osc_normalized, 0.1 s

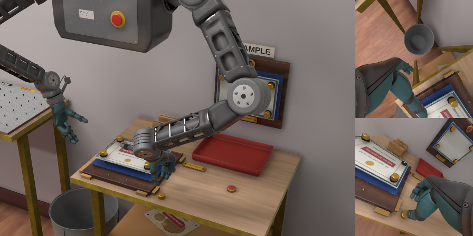R -28 -164 71, 0 -1 -100, 99 -13 0, 32, tips 15 23 124, 24 70 125, 6 70 125, -10 40 66. L 89 240 94, 0 -87 -50, 0 -50 87, 96, tips 15 12 123, 24 -106 124, 6 -106 125, -10 -41 66. Base. Camera -1231 -764 1025, 80 36 -47, 42 -91 1

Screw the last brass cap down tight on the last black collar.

[-0.012, -0.018, -0.043, 0.000, 0.010, 0.040, 0.34, 0.000, 0.000, 0.000, 0.000, 0.000, 0.000, 0.000, 0.000, 0.000, 0.000, 0.000, 0.000, 0.000, 0.000, 0.000, 0.000, 0.000, 0.000, -1.00, 0.000, 0.000, 0.000, 0.000, 0.000, 0.000, 0.000, 0.000, 0.000, 0.000, 0.000, 0.000, 0.000, 0.000, 0.000]
